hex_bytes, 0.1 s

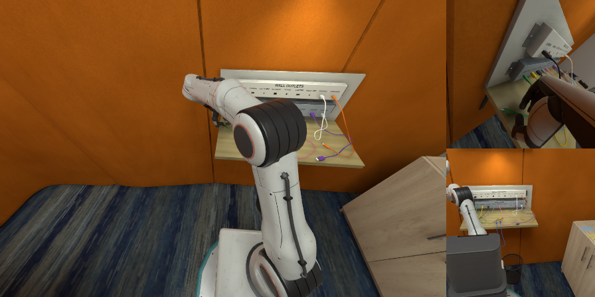R 12 519 638, 2 100 5, 92 -4 38, 3, tips 25 49 155, 25 85 157, 9 62 105, -14 57 94, -30 56 84. Base. Camera 1418, 0 74 67, 100 0 0

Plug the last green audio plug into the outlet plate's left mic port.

81580F83E8087EF7A7F9F800800800800800800800800800800800800800800800800800800
